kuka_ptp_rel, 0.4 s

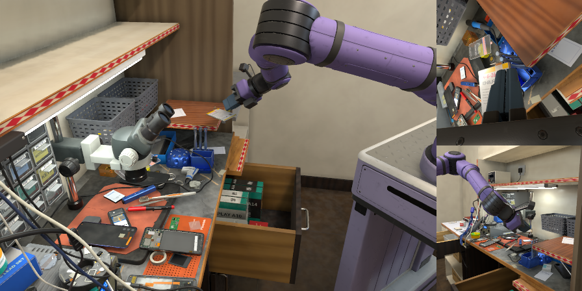R joints 28 71 -66 116 -41 -73 -74, 468 -703 215, 54 -59 -60, -83 -24 -51, 0. Camera 1083 171 646, -48 -73 -48, -83 55 -1

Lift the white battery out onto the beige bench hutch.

PTP_REL {A1 6.70, A2 1.75, A3 -0.01, A4 -8.17, A5 -1.54, A6 4.85, A7 5.81}
